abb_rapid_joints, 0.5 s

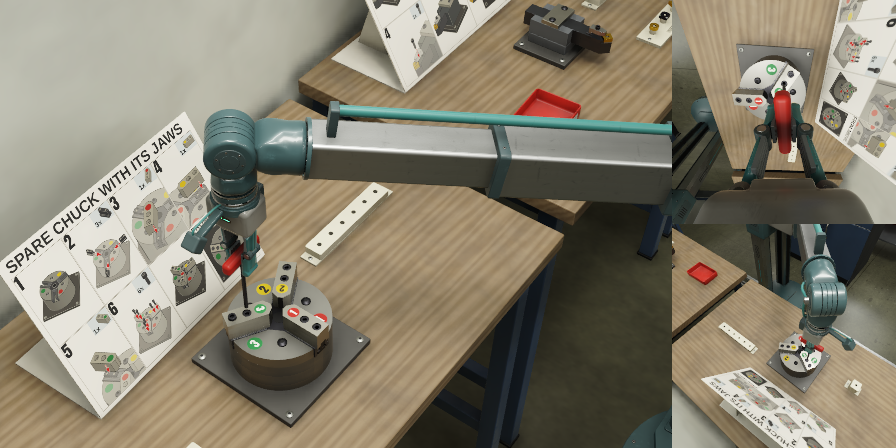R joints 49 97 229 229 0 -97 125, 647 -689 247, 0 0 -100, 10 -99 0, 14. Torso joints 687. Base. Camera 1376 56 1390, -55 -43 -72, -61 79 -1
MoveAbsJ [49.1,97.4,229.4,229.4,0.1,-97.3,125.1], vmax, fine, tool0;
g_MoveTo 13.7;
Set_torso [687.0];
Set_base [0.0,0.0,0.0];

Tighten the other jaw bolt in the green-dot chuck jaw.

MoveAbsJ [49.1,97.8,231.7,231.7,0.1,-97.9,51.4], vmax, fine, tool0;
g_MoveTo 0.0;
